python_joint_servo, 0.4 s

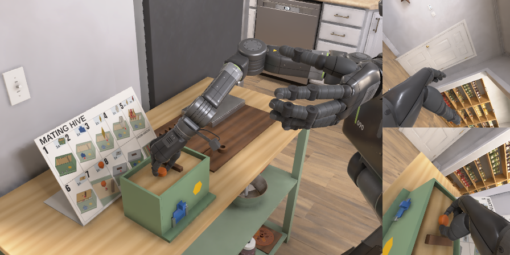R joints 94 25 -106 78 59 -49 33, 634 -104 155, 19 -26 -95, 86 51 3, 13, tips 14 28 124, 15 66 125, 6 45 62, -10 42 56, -22 42 51. L joints 6 125 27 119 -130 56 5, 468 351 668, 93 -32 15, -34 -92 16, 96, tips 15 12 123, 21 -106 124, 4 -106 125, -13 -107 122, -28 -104 102. Torso joints 370. Camera 655 825 889, -10 -84 -53, -99 12 0
right.servo_j([1.648, 0.431, -1.853, 1.364, 1.036, -0.864, 0.581])
right.gripper.move(0.013)
right.move_thumb(0.014, 0.028, 0.124)
right.move_index(0.015, 0.066, 0.125)
right.move_middle(0.006, 0.045, 0.062)
right.move_ring(-0.010, 0.042, 0.056)
right.move_little(-0.022, 0.042, 0.051)
left.servo_j([0.104, 2.175, 0.472, 2.070, -2.274, 0.984, 0.080])
left.gripper.move(0.096)
left.move_thumb(0.015, 0.012, 0.123)
left.move_index(0.021, -0.106, 0.124)
left.move_middle(0.004, -0.106, 0.125)
left.move_ring(-0.013, -0.107, 0.122)
left.move_little(-0.028, -0.104, 0.102)
torso.move(0.370)

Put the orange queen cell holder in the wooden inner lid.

right.servo_j([1.648, 0.431, -1.853, 1.364, 1.035, -0.863, 0.582])
right.gripper.move(0.015)
right.move_thumb(0.014, 0.026, 0.124)
right.move_index(0.015, 0.067, 0.125)
right.move_middle(0.006, 0.044, 0.063)
right.move_little(-0.021, 0.042, 0.051)
